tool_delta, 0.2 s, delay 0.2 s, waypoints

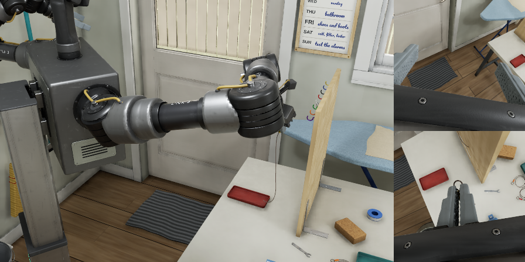R 259 627 1137, 36 82 45, 78 1 -63, 4. L -442 448 1668, 77 50 39, 41 7 -91, 110. Base. Camera 1079, 0 49 87, 100 0 0

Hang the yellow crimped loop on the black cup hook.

R500500499500500499496 L500501499500500500500 B500500590
